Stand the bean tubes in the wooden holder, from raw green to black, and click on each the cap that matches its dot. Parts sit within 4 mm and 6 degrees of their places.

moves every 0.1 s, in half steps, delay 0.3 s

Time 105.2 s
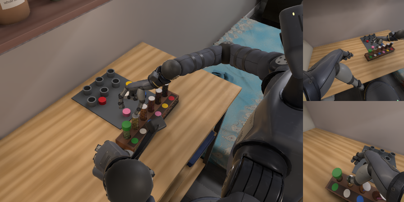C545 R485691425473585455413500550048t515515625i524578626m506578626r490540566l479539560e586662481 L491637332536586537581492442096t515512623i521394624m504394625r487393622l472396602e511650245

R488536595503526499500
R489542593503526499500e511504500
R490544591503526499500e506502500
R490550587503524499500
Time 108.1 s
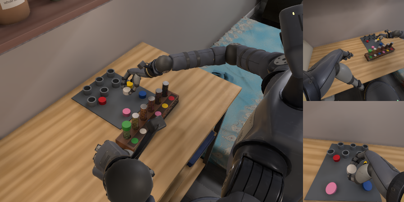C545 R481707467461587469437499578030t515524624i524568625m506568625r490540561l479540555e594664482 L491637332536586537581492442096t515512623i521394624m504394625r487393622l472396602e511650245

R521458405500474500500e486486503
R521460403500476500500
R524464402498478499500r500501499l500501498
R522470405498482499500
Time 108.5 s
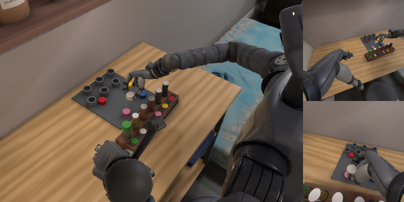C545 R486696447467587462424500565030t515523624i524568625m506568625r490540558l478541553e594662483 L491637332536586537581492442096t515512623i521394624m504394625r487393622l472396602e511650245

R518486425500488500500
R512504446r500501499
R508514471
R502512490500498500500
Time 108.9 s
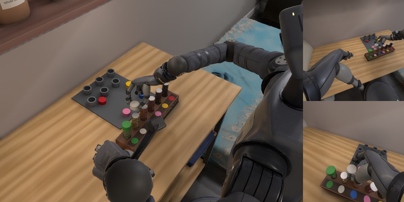C545 R491689426473587458415499553030t515523624i524568625m506568625r490541557l478542551e589661483 L491637332536586537581492442096t515512623i521394624m504394625r487393622l472396602e511650245

R500506500
hold
hold
hold
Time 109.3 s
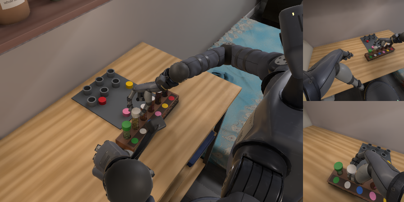C545 R492691421474587458414499552030t515523624i524568625m506568625r490542556l478542551e587663481 L491637332536586537581492442096t515512623i521394624m504394625r487393622l472396602e511650245

R497502501
R496504500503500499500
R497508501
R500510500
R500512500
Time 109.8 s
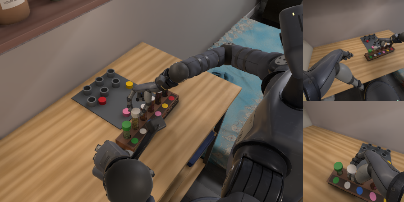C545 R492691421474587458414499551030t515523624i524568625m506568625r490542556l478542551e587663481 L491637332536586537581492442096t515512623i521394624m504394625r487393622l472396602e511650245

R500514500
hold
hold
hold
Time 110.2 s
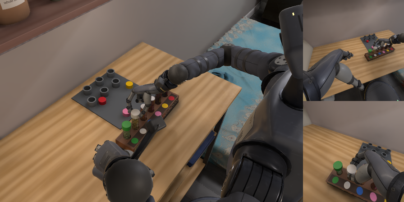C545 R492694421474587459414499551030t515523624i524568625m506568625r490542556l478542551e587664480 L491637332536586537581492442096t515512623i521394624m504394625r487393622l472396602e511650245

hold
R500508500t500506499i500496499m500497499r500501500e502498501
R500514500t500502500i500499500m500499500e502500501
R500512500t500499500i500501500m500501500r500499500
Rt500498500i500502500m500502500r500499500
Rt500497500i500504500m500504500
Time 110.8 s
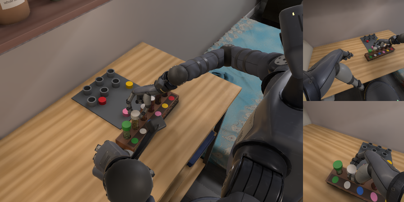C545 R492695421474587459414499551030t515523624i524568625m506568625r490542556l478542551e587665480 L491637332536586537581492442096t515512623i521394624m504394625r487393622l472396602e511650245

Rt500496500i500505500m500505500
R500494500t500489500i500512500m500513500r500500503l501498504
R503484499t500490500i500512500m500512500r500499503l500499503
R513470490r500499507l501498506
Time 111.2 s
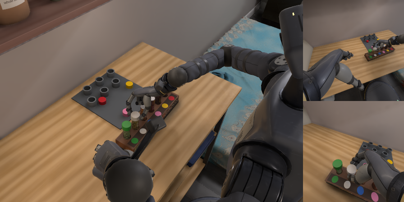C545 R492697421474587459414499551035t515521624i524571625m506570625r490542556l478542551e587665480 L491637332536586537581492442096t515512623i521394624m504394625r487393622l472396602e511650245

R523464481l500499503
R532478475l500500503
R536496472r500500502l500500502
R526510480r500500502
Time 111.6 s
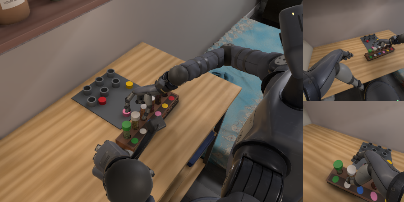C545 R493693420474587458414499551058t515510624i524583626m506583626r490541560l478540555e587664480 L491637332536586537581492442096t515512623i521394624m504394625r487393622l472396602e511650245

R510522491l501500502
R501538498
R502552501e513516495
R503552499m498503502e510512498
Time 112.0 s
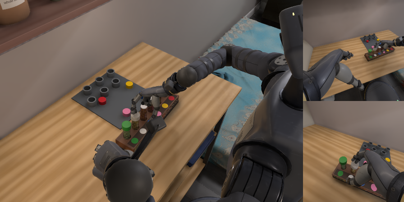C545 R499691415474587459414499551060t515509624i524584626m506584626r490540565l478539558e588665480 L491637331536586537581492442096t515512623i521394624m504394625r487393622l472396602e511650245

Rm498504504
Rm496503505
Rm495503506
R501538498t500504500i500497500m495499506
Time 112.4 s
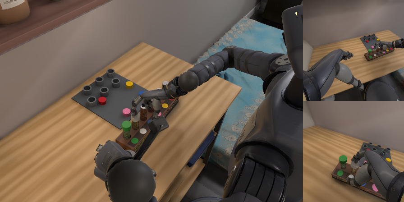C545 R499694415470587460414494551059t515509624i524584626m510582621r490541566l479539559e590666480 L492636331536586537581492441096t515512623i521394624m504394625r487393622l472396602e512651245

R503508499t500505500i500495500m496497504
R497478501t500505500
R471478523t500504500i500495500m498496501
R447492543t500504500i500495500m500495500
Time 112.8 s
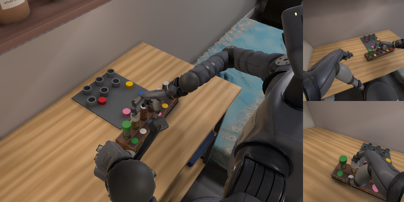C545 R499694415469587461415493551058t515510624i524584626m510583622r490541566l479539560e590667480 L491637331536586537581492442096t515512623i521394624m504394625r487393622l472396602e511651245

R462522534t500504500i500495500m500495500
R488540512t500504500i500494500m500495500
R502534501t500504500i500494500m500495500
Rt500504500i500494500m500495500e504500502
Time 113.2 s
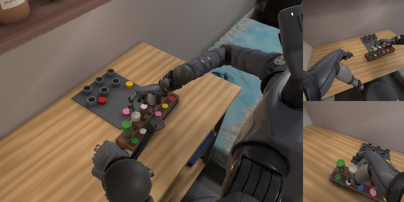C545 R494691419474587459414499551047t515516624i524577626m506578625r490541566l479539560e587663481 L490637332536585537581491442096t515512623i521394624m504394625r487393622l472396602e511650245

Rt500504500i500494500m500495500
Rt500504500i500494500m500495500
R500500500t500499500i499499500m500495500
Rm500495500
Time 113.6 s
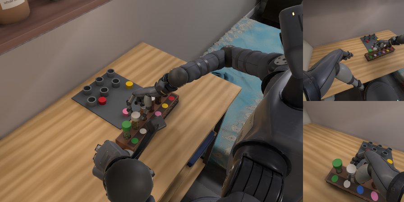C545 R492697421475587458414499551035t515521624i524570626m506572625r490541566l479539560e588665480 L491637332536586537581492442096t515512623i521394624m504394625r487393622l472396602e511650245

R500492500m500495500
R500482500t500507499i500495499m500500499
R500484500t501512498i500493499m500499499r500500497l500500498
Rt501510498i500495499m500500499
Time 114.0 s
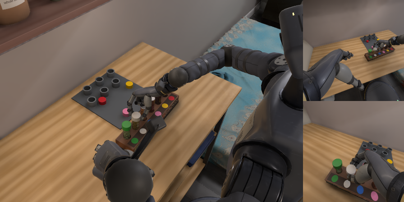C545 R492697421474587459414499551032t515520625i524568626m506566625r490541566l479539560e588665480 L491637332536586537581492442096t515512623i521394624m504394625r487393622l472396602e511650245

Rt501508499m500498499r500500497l500500497
Rr500500497
Rl500500498
Ri499494499r499500497l500501498
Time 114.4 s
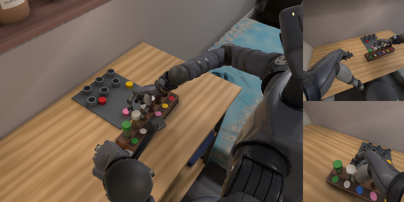C545 R492694421474587459414499551030t515522624i524567626m506566625r490541563l479540558e587664480 L491637332536586537581492442096t515512623i521394624m504394625r487393622l472396602e511650245

Rt501508499r499501498l500501498
R500500500r500501498l500501498
Rl500501498
Rt502509498i499494498r500501499
Rm500497499r500501499
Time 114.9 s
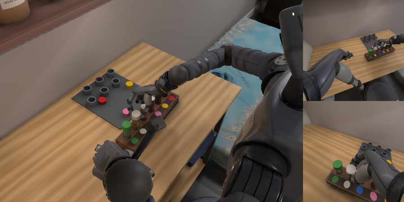C545 R492694421474587459414499551030t515522625i524566626m507566625r490541559l478541554e587664480 L491637332536586537581492442096t515512623i521394624m504394625r487393622l472396602e511650245

hold
Rr500501499
Rl501500499
R500506500t501505499i499497499m500499499
R500516500t499500500i500500501m500501500r500499500l500500501
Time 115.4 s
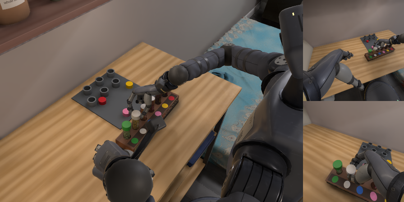C545 R492695421474587459414499551030t515522624i524566626m507566625r490542558l478541552e587664480 L491637332536586537581492442096t515512623i521394624m504394625r487393622l472396602e511650245

R500516500t500499500i500501500m500502500l499500501
R500508500t500497500i500502500m500503500
Rt500496500i500504499m500504500
Rt500493500i500510499m500509500r500500502l501500501
R504488506t500496500r500499504l501499503
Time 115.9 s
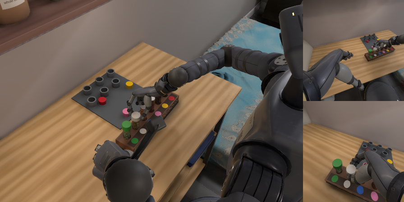C545 R492697421474587459414499551032t515521624i524568626m507567625r490542557l478541553e588665480 L491637332536586537581492442096t515512623i521394624m504394625r487393622l472396602e511650245

R509468515t500499500m500506500
R505458539l501498505
R493466569499502502500r500500502l501498503
R476490589497504501500r500500502l501499503e529472519
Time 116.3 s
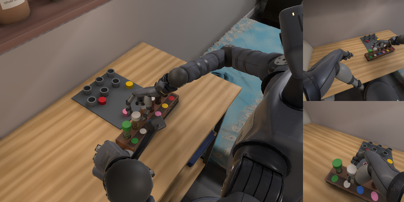C545 R492696421474587459414499551046t515515624i524577625m507575625r490541559l478541554e588665480 L491637332536586537581492442096t515512623i521394624m504394625r487393622l472396602e511650245

R463520593496506500500r500500502e520486510
R465542594497506501500r500500502e517498505
R479554595497506503500r500500502
R498554597497506503500
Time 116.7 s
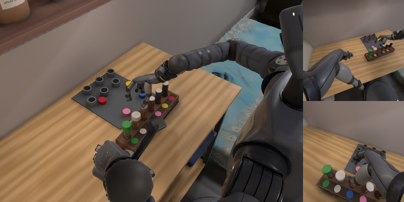C545 R491690434473587458415499553048t515515624i524578625m507578625r490541563l479539558e593659484 L491637331536585537581492442096t515512623i521394624m504394625r487393622l472396602e511650245

R521552595497508503500r500500502
R540550591
R553552585497506501500
R553552570497506501500
